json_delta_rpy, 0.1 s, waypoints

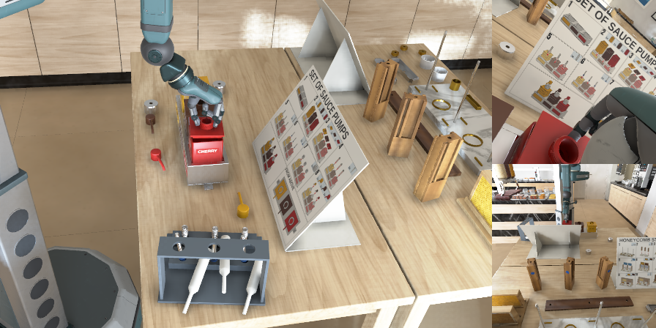R 316 -396 970, 4 2 -100, 46 -89 0, 17, tips 15 25 124, 15 69 125, 7 45 63. Base. Camera -565 -998 1723, 68 37 -64, 52 -85 7

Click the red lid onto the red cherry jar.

{"arm": {"position": {"x": 0.5, "y": 0.0, "z": -9.5}, "rotation": {"roll": -0.8, "pitch": 1.2, "yaw": 2.5}, "grip": 0.02, "thumb": {"thumb_x": 0.8, "thumb_y": 10.7, "thumb_z": -2.6}, "index": {"index_x": 0.7, "index_y": -10.2, "index_z": -1.9}, "middle": {"middle_x": 0.0, "middle_y": 0.0, "middle_z": -0.1}}}
